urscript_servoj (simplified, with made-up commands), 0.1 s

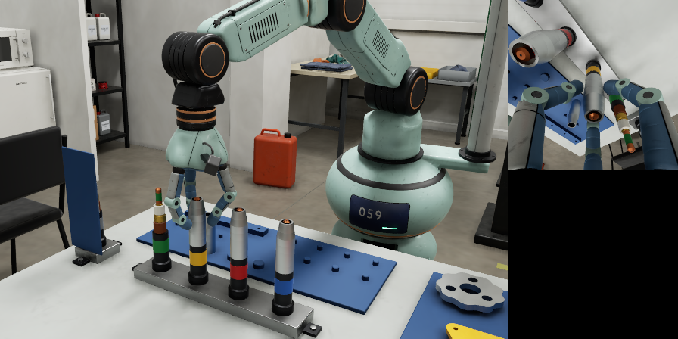R joints 20 45 58 3 70 56, 594 -221 138, 0 0 -100, 22 -98 0, 31, tips 0 -23 146, 20 12 146, -21 12 146. Torso joints 277. Base. Camera 1252 136 469, -88 -35 -32, -37 93 2
servoj([0.3534, 0.7845, 1.0053, 0.0489, 1.2240, 0.9837])
rq_move(200)
set_thumb([0.000, -0.023, 0.146])
set_index([0.020, 0.012, 0.146])
set_middle([-0.021, 0.012, 0.146])
set_torso([0.277])
set_base([0.000, 0.000, 0.0000])

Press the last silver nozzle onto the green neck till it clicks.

servoj([0.3536, 0.7821, 1.0025, 0.0488, 1.2291, 0.9837])
rq_move(196)
set_thumb([0.000, -0.024, 0.146])
set_index([0.022, 0.013, 0.146])
